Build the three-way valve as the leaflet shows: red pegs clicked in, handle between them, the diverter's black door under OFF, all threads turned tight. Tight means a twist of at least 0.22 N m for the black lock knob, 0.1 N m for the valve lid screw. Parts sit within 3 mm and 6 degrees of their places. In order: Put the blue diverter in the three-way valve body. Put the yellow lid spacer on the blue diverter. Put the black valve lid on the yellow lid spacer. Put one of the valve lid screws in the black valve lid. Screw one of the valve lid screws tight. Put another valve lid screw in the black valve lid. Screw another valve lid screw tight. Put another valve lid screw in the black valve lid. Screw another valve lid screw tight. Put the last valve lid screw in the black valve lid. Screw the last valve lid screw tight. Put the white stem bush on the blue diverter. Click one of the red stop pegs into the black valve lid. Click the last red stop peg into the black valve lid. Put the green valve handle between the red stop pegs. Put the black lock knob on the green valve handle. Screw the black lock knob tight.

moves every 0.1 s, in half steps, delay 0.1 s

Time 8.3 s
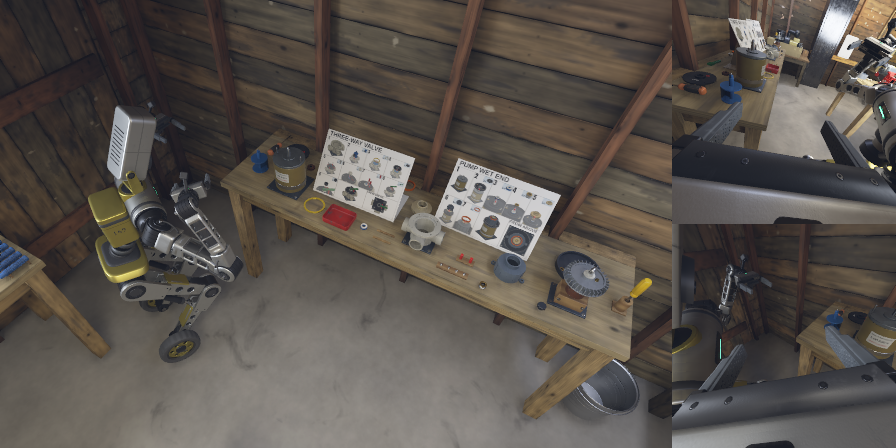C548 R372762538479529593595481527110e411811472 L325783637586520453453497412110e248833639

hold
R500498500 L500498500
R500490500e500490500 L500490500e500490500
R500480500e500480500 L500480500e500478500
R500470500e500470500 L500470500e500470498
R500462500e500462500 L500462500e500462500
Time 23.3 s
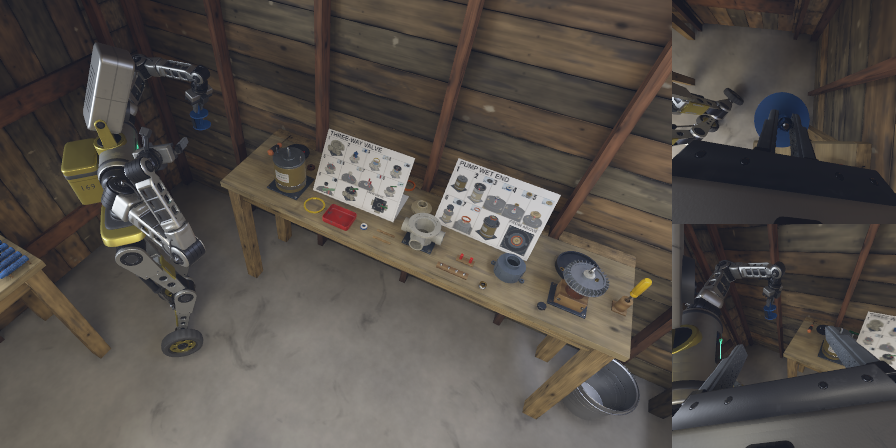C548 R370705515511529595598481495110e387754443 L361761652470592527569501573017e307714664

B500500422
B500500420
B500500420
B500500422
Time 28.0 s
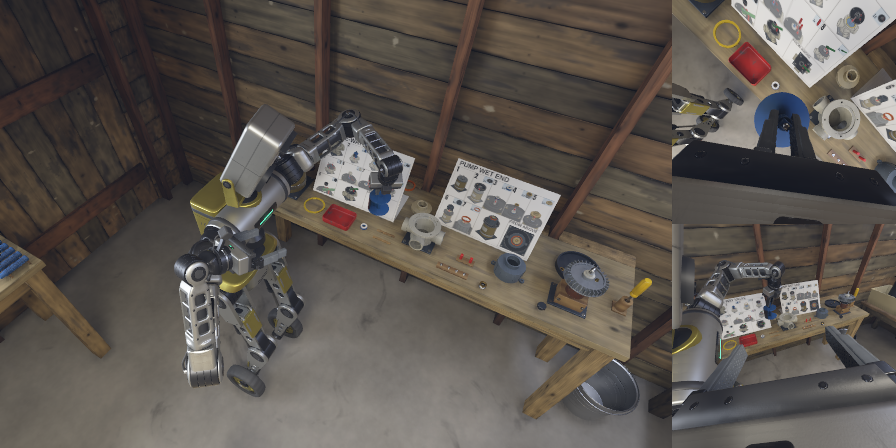C548 R471705415572529562568481429110e433754349 L557761521497592540600501507017e530715563

B544500494
B538500495
B532500496
B525500497
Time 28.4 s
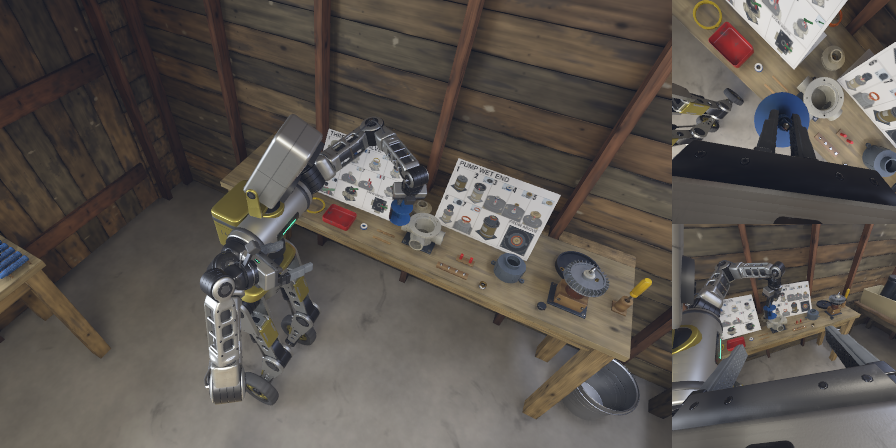C548 R486705405573529561567481428110e446754341 L574761510497592540600501505017e547715553

B519500497
B513500498
hold
hold
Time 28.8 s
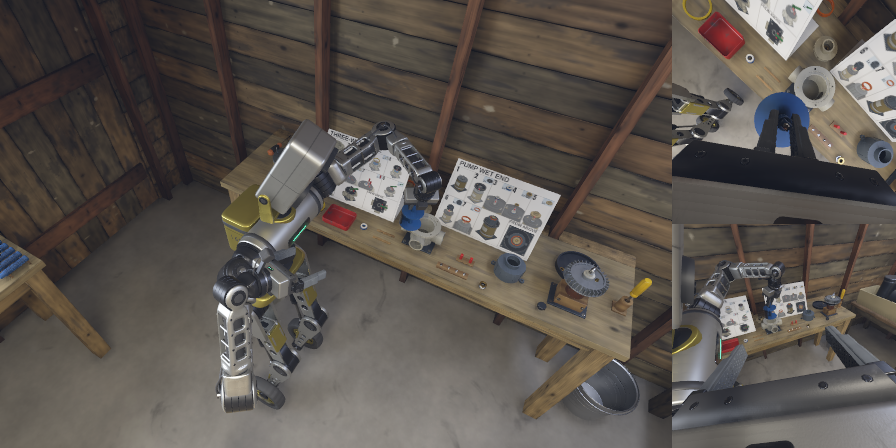C548 R492705401574529561567481428110e450754338 L581761506497592540600501504017e553715550

hold
hold
hold
hold
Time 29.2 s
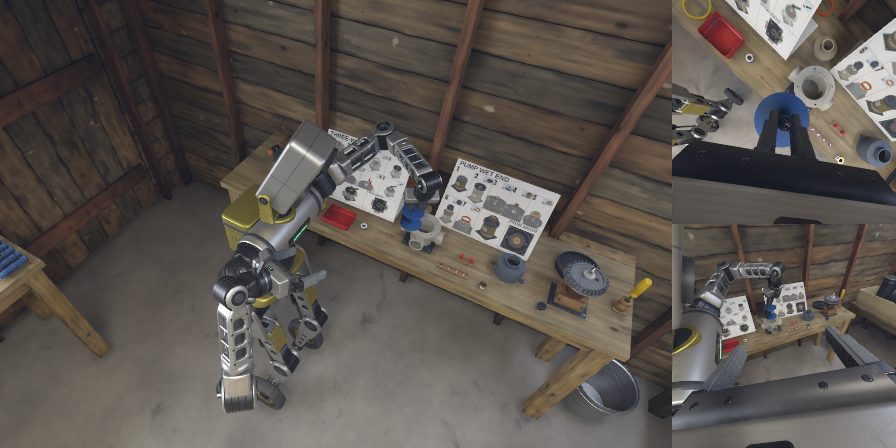C548 R492705402574529561567481428110e450754338 L580761506498592540600501504017e552715550

hold
L513502517
L530504534
L547514556
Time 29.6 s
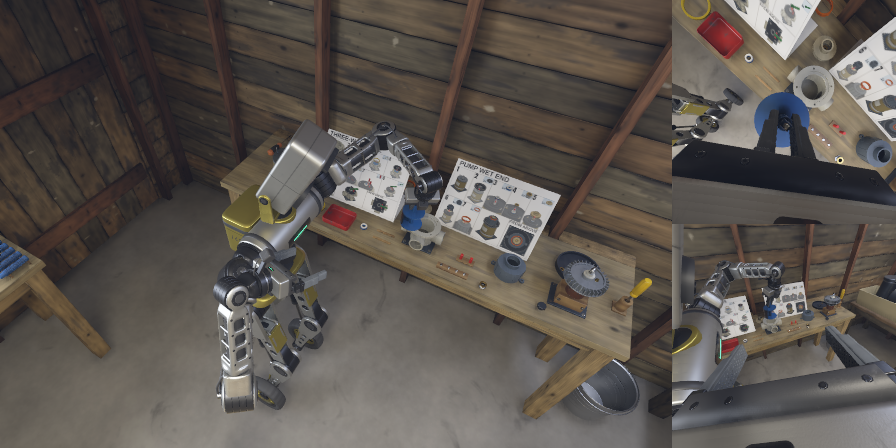C548 R492705402574529561567481428110e450754338 L582761508497592540600501504017e552716552

L558524568
L565540577500500498500
L567554578
L558568570
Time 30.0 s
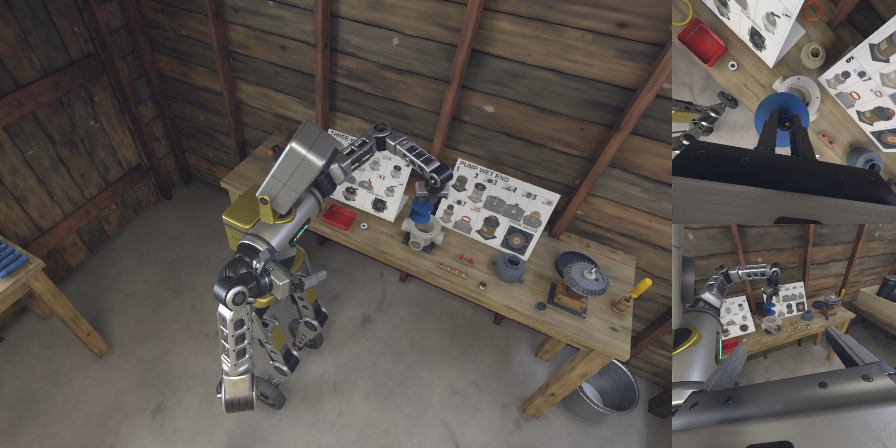C548 R492705402574529561567481428110e450754338 L595768523497592539600501505017e549722556

L548576556
L530574534e505510497
L514564515500500498500e505502495
L504546503e505506497
